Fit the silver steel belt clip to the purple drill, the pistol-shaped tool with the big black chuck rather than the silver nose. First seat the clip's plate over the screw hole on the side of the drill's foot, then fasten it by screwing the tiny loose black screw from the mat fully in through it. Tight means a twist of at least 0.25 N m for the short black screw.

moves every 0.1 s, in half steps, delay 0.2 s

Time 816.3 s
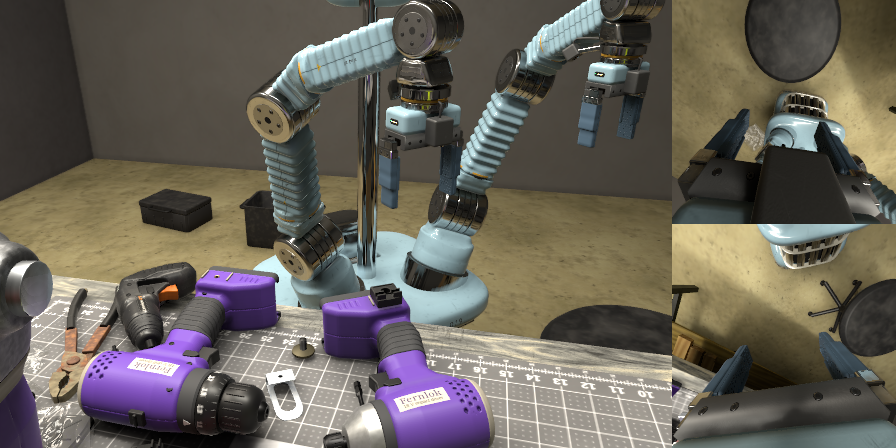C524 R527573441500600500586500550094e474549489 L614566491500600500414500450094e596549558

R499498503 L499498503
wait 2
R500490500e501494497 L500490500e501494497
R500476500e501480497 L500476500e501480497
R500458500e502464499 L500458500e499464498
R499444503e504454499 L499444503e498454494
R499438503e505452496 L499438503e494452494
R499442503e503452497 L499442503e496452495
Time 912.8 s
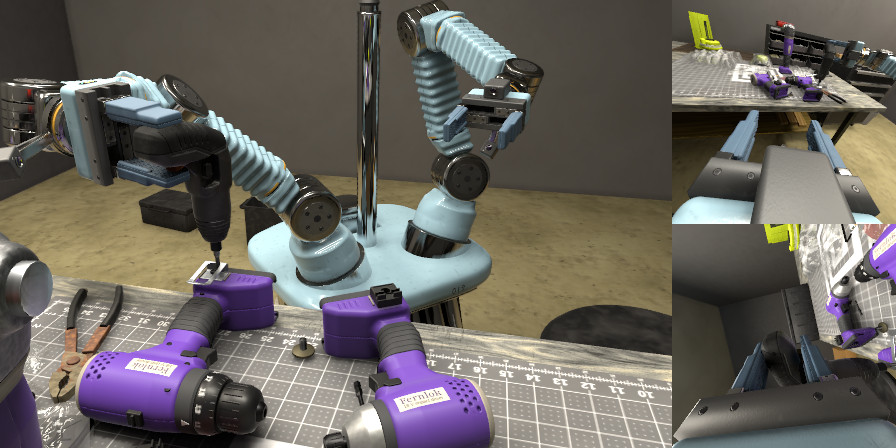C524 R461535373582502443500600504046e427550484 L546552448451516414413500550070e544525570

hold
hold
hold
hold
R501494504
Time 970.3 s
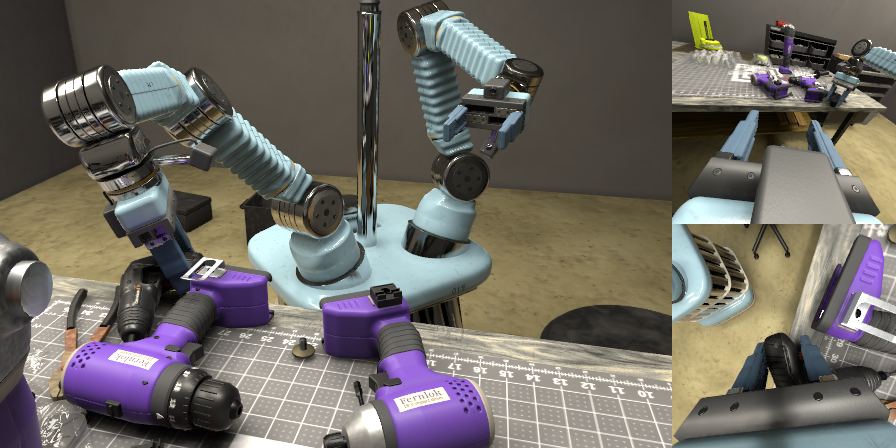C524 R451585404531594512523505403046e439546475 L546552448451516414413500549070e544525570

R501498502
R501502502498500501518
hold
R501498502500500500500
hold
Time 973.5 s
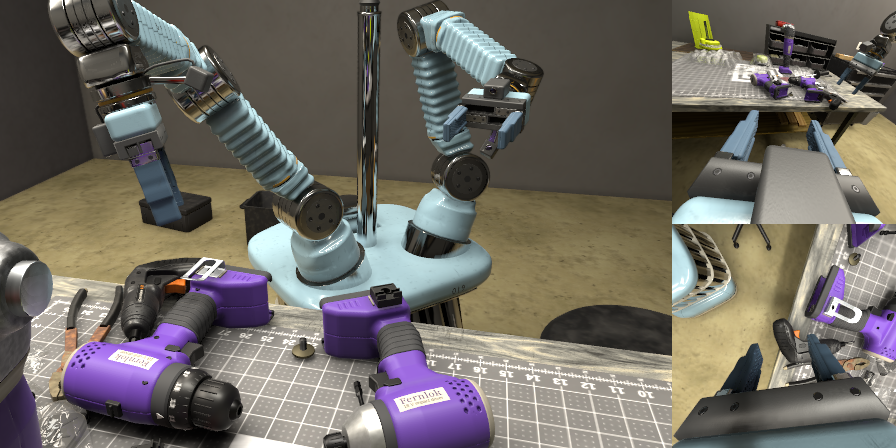C524 R447565407526596493523487404064e441539485 L546552448451516414413500550070e544525570

done
